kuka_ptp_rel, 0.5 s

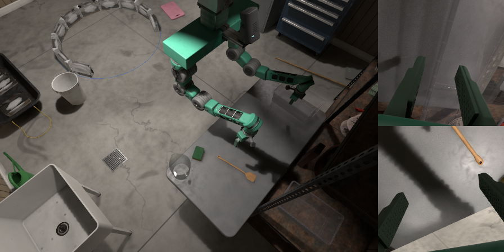R joints -2 -5 77 46 105 165 124, 500 -218 984, 0 0 -100, -29 -96 0, 104. L joints 7 11 42 59 116 146 113, 538 325 893, -1 9 -100, -1 100 9, 42. Torso joints 434. Base. Camera 675 -822 2233, -35 31 -88, 70 71 -2

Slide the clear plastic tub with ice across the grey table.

R: PTP_REL {A1 -0.01, A2 0.25, A3 -0.20, A4 -0.02, A5 0.06, A6 -0.05, A7 0.06}
L: PTP_REL {A1 0.35, A2 2.44, A3 -7.73, A4 0.11, A5 7.24, A6 -9.83, A7 7.06}
L: GRIP(2.1)
